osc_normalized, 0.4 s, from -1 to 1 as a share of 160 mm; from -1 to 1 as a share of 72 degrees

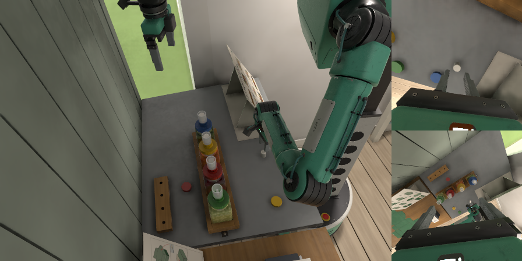R 594 187 613, 0 0 -100, -20 -98 0, 110. L 278 137 82, 0 1 -100, 32 -95 -1, 36. Base. Camera 430 874 1062, 11 -65 -75, -99 -2 -13

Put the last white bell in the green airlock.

[0.000, 0.000, 0.000, 0.000, 0.000, 0.000, -1.00, -0.002, -0.001, -0.056, 0.000, 0.000, 0.000, 0.30, 0.000, 0.000, 0.000]
